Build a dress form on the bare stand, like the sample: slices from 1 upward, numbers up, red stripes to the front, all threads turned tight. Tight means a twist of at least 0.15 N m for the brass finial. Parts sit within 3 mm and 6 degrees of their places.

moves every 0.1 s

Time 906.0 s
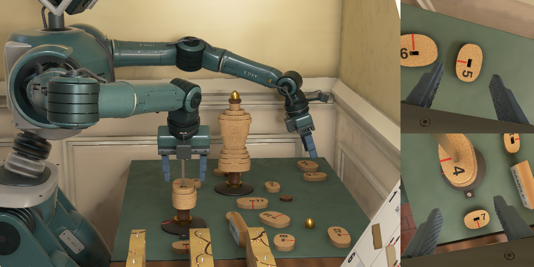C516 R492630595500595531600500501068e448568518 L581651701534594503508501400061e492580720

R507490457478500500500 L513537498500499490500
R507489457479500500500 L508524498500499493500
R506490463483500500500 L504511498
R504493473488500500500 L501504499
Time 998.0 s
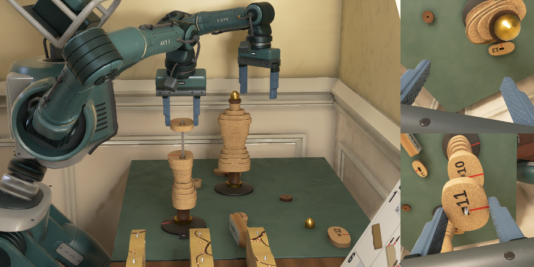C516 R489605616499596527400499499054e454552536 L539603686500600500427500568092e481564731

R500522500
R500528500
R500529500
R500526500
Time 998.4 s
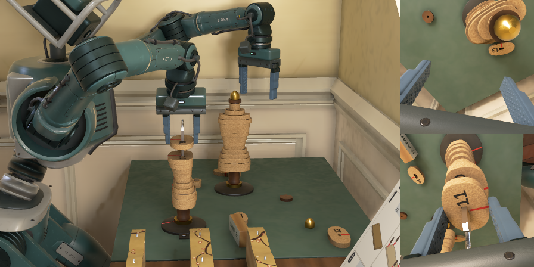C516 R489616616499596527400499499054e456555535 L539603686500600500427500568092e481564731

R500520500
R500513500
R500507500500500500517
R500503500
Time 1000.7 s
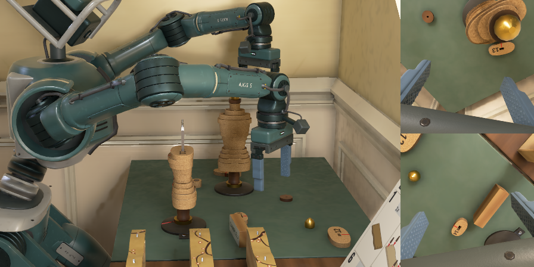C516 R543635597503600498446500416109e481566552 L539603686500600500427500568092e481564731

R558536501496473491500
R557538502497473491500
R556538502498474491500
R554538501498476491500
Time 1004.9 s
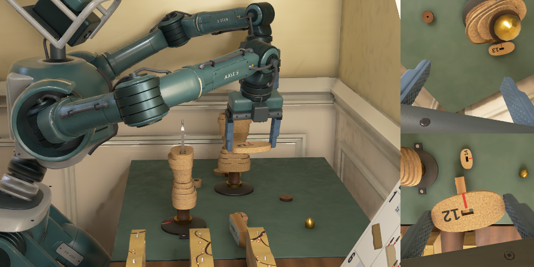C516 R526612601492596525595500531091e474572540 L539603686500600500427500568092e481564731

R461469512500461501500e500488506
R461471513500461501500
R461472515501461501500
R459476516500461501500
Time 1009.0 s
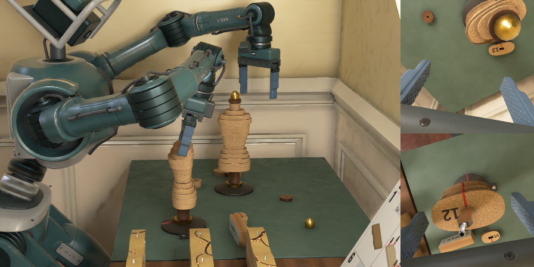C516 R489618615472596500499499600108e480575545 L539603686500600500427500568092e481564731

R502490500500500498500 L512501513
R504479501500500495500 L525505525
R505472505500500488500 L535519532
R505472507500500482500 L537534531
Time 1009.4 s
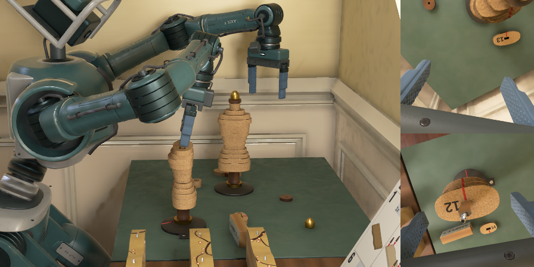C516 R490611616481598500499499600108e479571546 L548606694500600500427500568092e483567729

R504476507500500483500e492480502 L536543530
R503481505500500488500e494484502 L533544527
R502489503500500494500e497491502 L525536521
L517524514
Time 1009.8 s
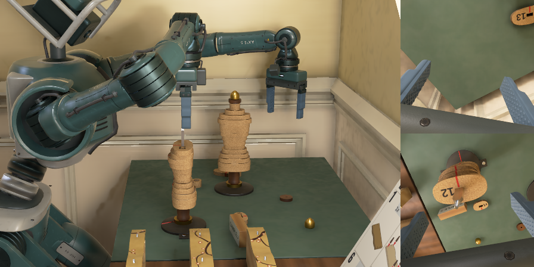C516 R492603618499600500499500600108e476564547 L561622705499600500427500568092e489577723

L508511507
L503503502
hold
hold
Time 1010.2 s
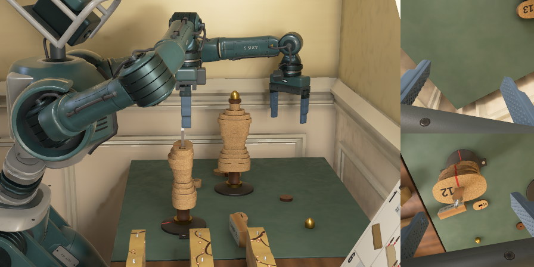C516 R492603618499600500499500600108e476564547 L563625707500600500427500568092e490580721

B496500500
B483500500
B467500500
B454500500
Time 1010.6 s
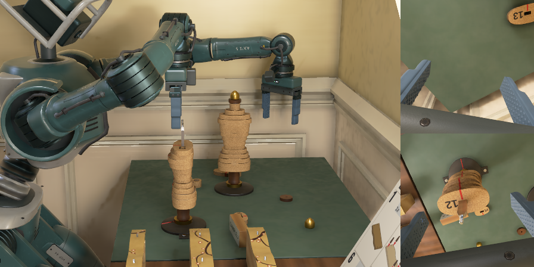C516 R483603617499600500499500600108e470564547 L554625707500600500427500568092e483580721

B451500500
B456500500
B470500500
B487500500
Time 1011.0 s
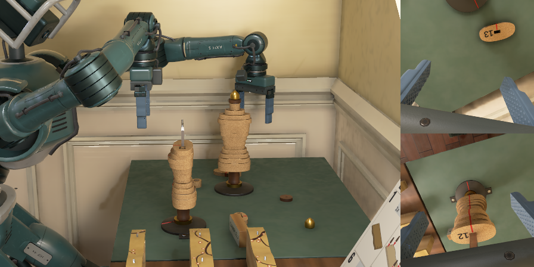C516 R466603617499600500499500600108e452564546 L537625706500600500427500568092e465579720

hold
hold
hold
hold
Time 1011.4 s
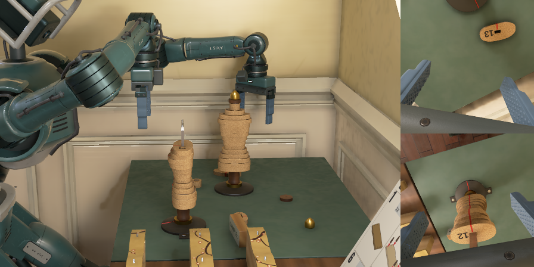C516 R467603617499600500499500600108e452564546 L538625706500600500427500568092e465579720

hold
hold
R500498500 L500498500
R500494500e500494500 L500493500e500494500
R500487500e500487500 L500487500e500487501
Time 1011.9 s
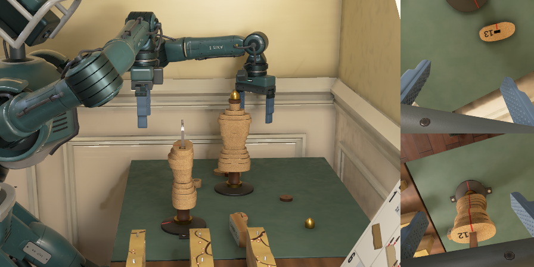C516 R467602617499600500499500600108e452564546 L538625706500600500427500568092e465579720

R500481500e500480500 L500481500e500480500
R500476500e500478500 L500477500e500477499
R500473500e500476501 L500473500e500475498
R500474500e500477501 L500474500e500477498
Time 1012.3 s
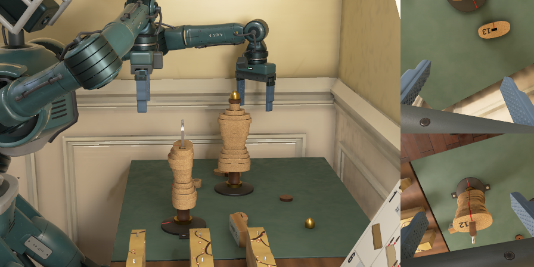C516 R467593617499600500499500600108e452555546 L538616706500600500427500568092e465569720

R500477500e500477500 L500476500e500478499
R500478500e500478500 L500478500e500478500
R500479500e500478500 L500479500e500478500
R500478500e500478500 L500479500e500478500
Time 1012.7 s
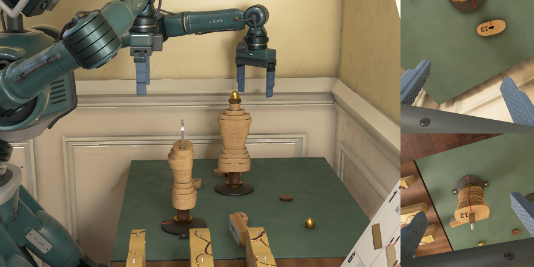C516 R467582617499600500499500600108e452545546 L538605706500600500427500568092e465560720

R500479500e500478500 L500478500e500478500
R500479500e500479500 L500479500e500479500
R500480500e500480500 L500479500e500480500
R500480500e500480500 L500480500e500480500
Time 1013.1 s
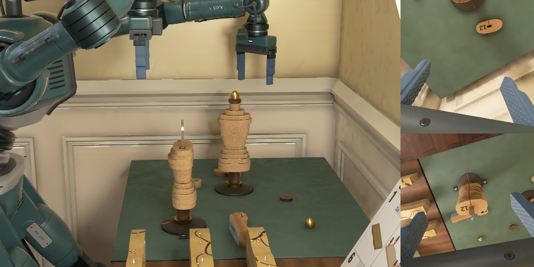C516 R467574617499600500499500600108e452536546 L538596706500600500427500568092e465551720

R500480500e500480500 L500481500e500480500
R500480500e500480500 L500481500e500480500
R500481500e500480500 L500481500e500481500
R500483500e500481499 L500482500e500481501
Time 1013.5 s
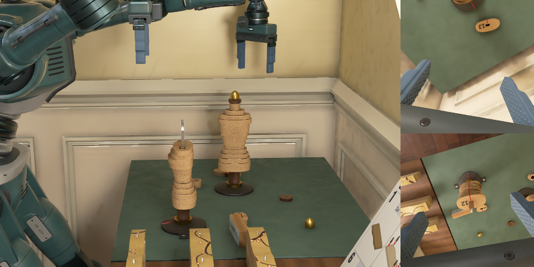C516 R467565617499600500499500600108e452528546 L538588706500600500427500568092e465543720

R500488500e501483499 L500487500e500484503
R500494500 Le500491503
hold
hold
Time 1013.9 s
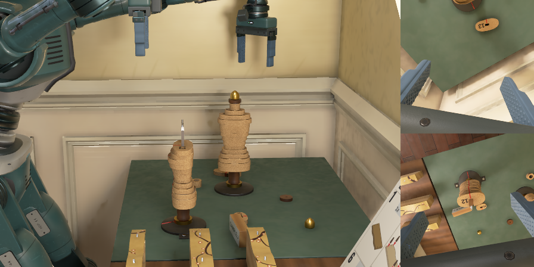C516 R467562617499600500499500600108e452524546 L538584706500600500427500568092e465539720

hold
hold
L510516501496489497463
L521535502492477494500
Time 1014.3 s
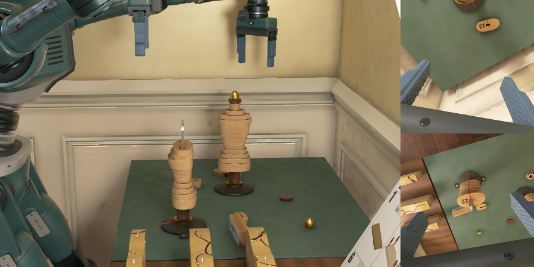C516 R467562617499600500499500600108e452524546 L540586706502600498424502564092e465540720

L526555500490470493500
L527561496490469491500
L527559489488470488500
L526548485487472486500
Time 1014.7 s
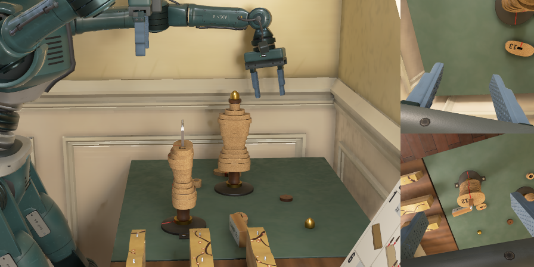C516 R467562617499600500499500600108e452524546 L551610704517598487405520525056e467553722

L522528486489479486500
L517509490492486488500
L510499495496493492500
hold
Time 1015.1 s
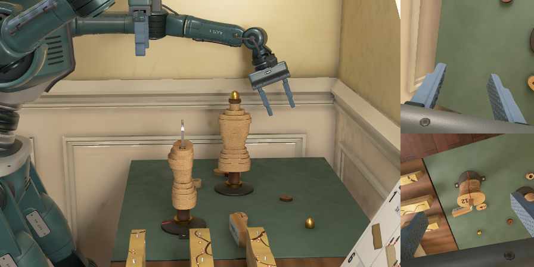C516 R467562617499600500499500600108e452524546 L558617700535592481407536500055e465558727

hold
hold
hold
Le501506500
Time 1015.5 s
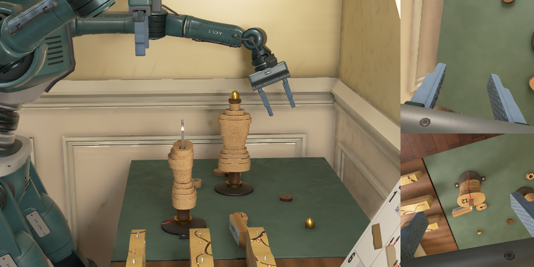C516 R467562617499600500499500600108e452524546 L558617700537591482407537500055e465558727

Le499511501
Le499514501
L501499500e498515499
Le499516497
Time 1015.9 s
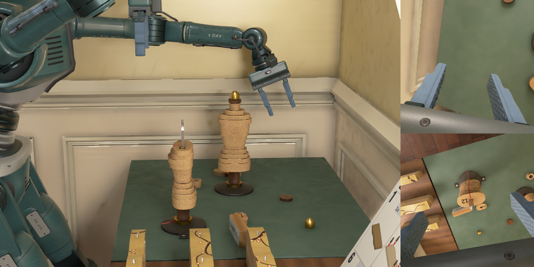C516 R467562617499600500499500600108e452524546 L558617700536591481407537500055e465563727

Le498514497
L500500500e498513497
Le499512496
Le498513495
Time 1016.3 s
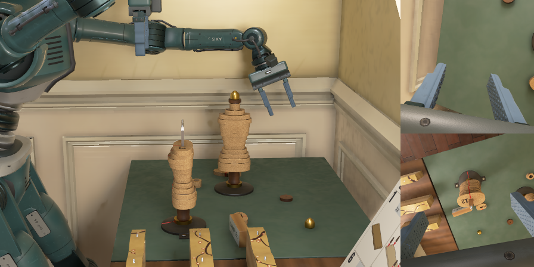C516 R467562617499600500499500600108e452524546 L558617700536591481407537500055e464569726

Le498513494
L500500500e499513492
Le499512491
Le499511491
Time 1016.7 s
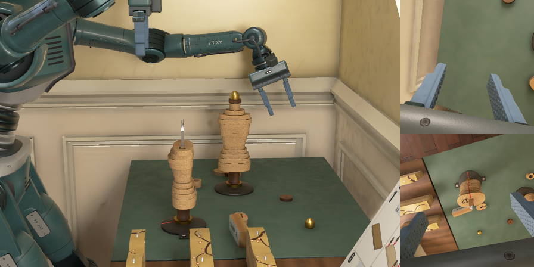C516 R467562617499600500499500600108e452524546 L558617700536591481407537500055e464574723

L501500500e499510490
Le500508491
L500500500500499500500
hold
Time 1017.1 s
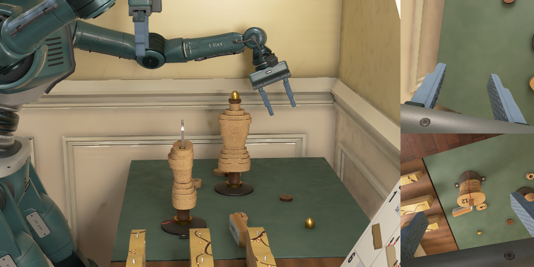C516 R467562617499600500499500600108e452524546 L558617700536591481407537500055e464577720

hold
hold
L494496505493490506500
L488492510486478511500
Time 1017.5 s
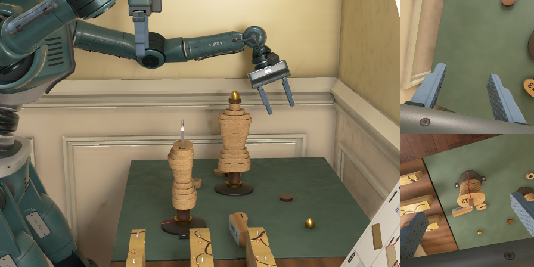C516 R467562617499600500499500600108e452524546 L556616702533592479406531488055e464577720

L489492509484469512500
L494495504485464512500
L498498500487462511500
L500499498488461509500e499504495
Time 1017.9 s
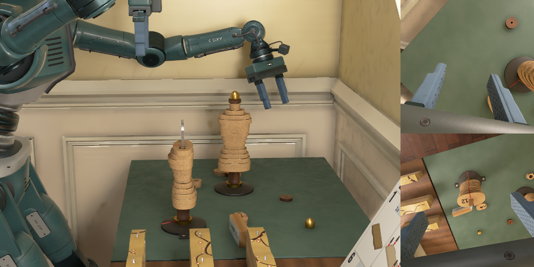C516 R467562617499600500499500600108e452524546 L554614703530592476422509438055e464577722

L501500497488461508500
L502500497488460507500
L503501497488461506500
L504501496488461506500
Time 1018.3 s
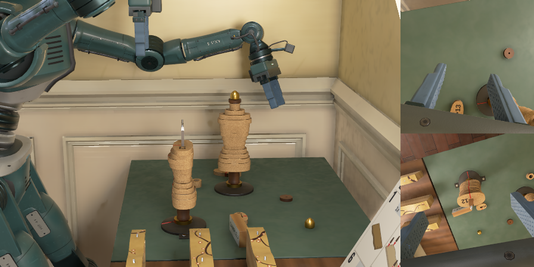C516 R467562617499600500499500600108e452523546 L555614702534592478467490406055e463579720

L505501496488461505500
L505500496488461505500
L504501495487461504500e499505499
L504500495487464503500e499503502
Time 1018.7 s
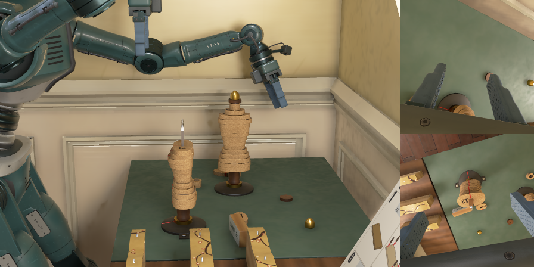C516 R467562617499600500499500600108e452523546 L557615700539591482522472407055e463581719

L504500497490471502500e498503501
L503500498493480501500
L501500498496490501500
hold
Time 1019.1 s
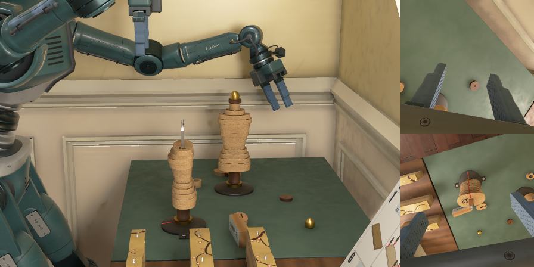C516 R467562617499600500499500600108e452524546 L558615699541590484545465418055e463582719

hold
L500500500500500500500
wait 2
Le500498504
Le499496507
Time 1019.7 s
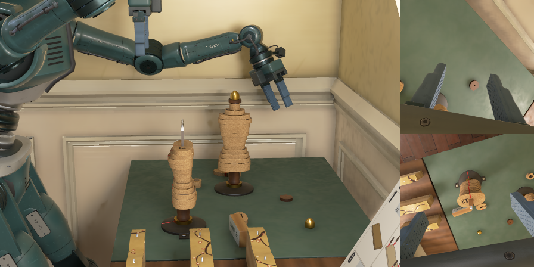C516 R467562617499600500499500600108e452524546 L558615699541590484545465418055e463582719

Le499495508
hold
hold
hold
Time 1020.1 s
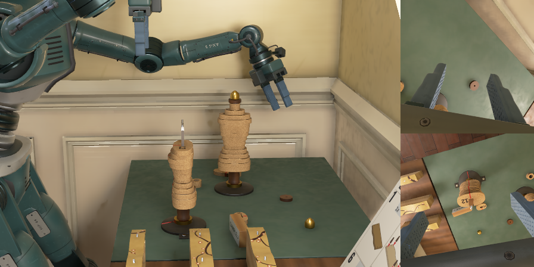C516 R467562617499600500499500600108e452524546 L558614699541590484545465418055e463580721

L498505502493489503500
L496510504486478506500
L493515506481470508500
L492518506479466509500
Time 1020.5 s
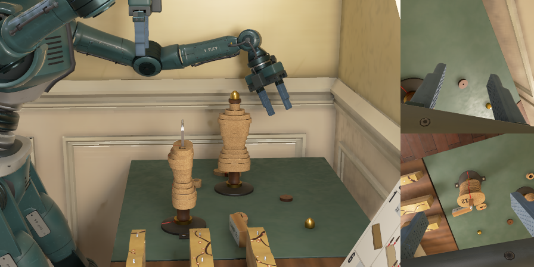C516 R467562617499600500499500600108e452524546 L556618701539590480567457439055e461583722

L490520506478464511500
L490522505478464511500
L489524505479464511500
L488527505480464511500
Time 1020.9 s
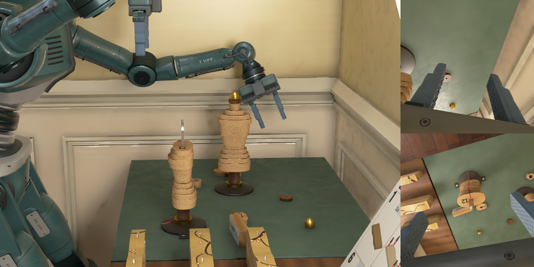C516 R467562617499600500499500600108e452524546 L552627703538588472591459495055e457591724

L486529505480464511500
L484531505481464510500
L480534506482464509500
L477536506483464508500
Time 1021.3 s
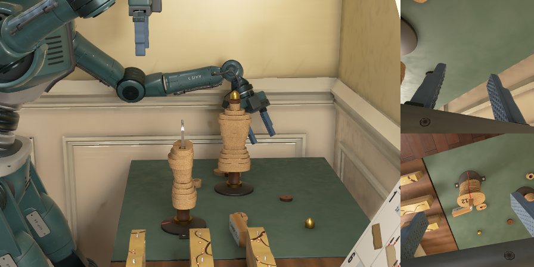C516 R467562617499600500499500600108e452524546 L545640705541586469584478550055e448603725

L471540506484464506500e460541496
L467539506485465503500e452543492
L459536505487467500500
L456529504490471496500
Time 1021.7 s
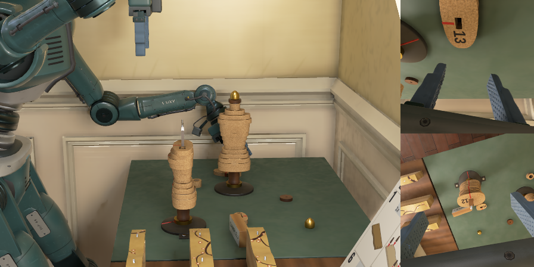C516 R467562617499600500499500600108e452524546 L529657708553581475544498590055e429621723

L463519502494480495500
L476509500497489496500
L489503499499495498500
hold
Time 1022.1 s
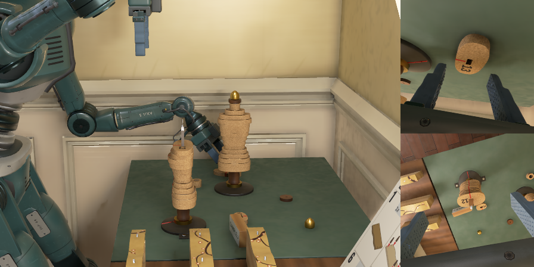C516 R467562617499600500499500600108e452524546 L520661708561577481530500596055e412628720

hold
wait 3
L500501499
hold
hold
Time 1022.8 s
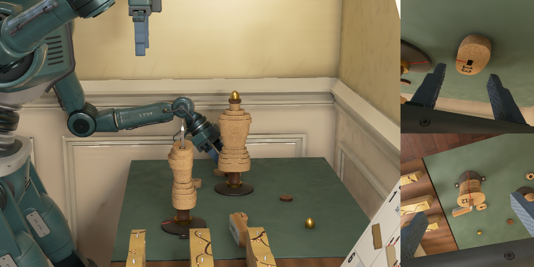C516 R467562617499600500499500600108e452524546 L520661708561577481530500595055e412628720

hold
L502506501
L502511501500501500500
L502511501
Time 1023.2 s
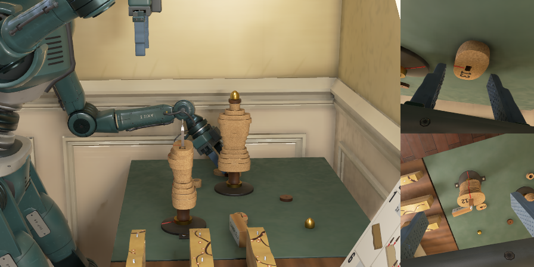C516 R467562617499600500499500600108e452524546 L521664708560577480531500595055e413628720

L501508501
L500505500
hold
hold
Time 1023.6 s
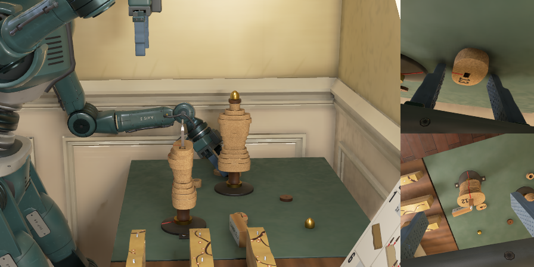C516 R467562617499600500499500600108e452524546 L521666708560577480531500595055e413628719

L500500500500500500480
hold
hold
hold
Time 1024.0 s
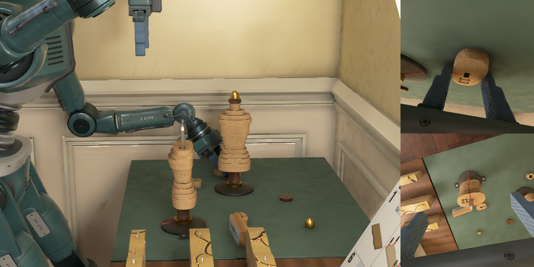C516 R467562617499600500499500600108e452524546 L521666708560577480531500595038e413628719

hold
hold
L499493500
L494485498500501500500
L479478489500505500500
